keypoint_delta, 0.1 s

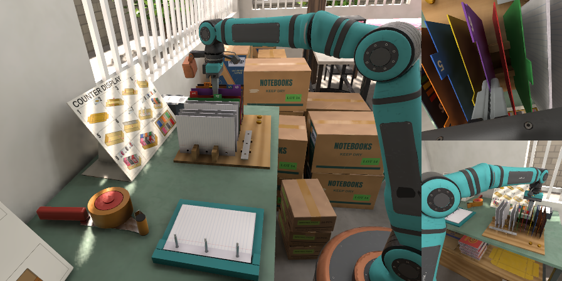R -1 389 1029, -1 100 -3, -19 -3 -98, 1. Base. Camera 1369, -3 51 86, 100 5 0

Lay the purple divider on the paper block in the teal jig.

R500441500499499497501499506 B500500500
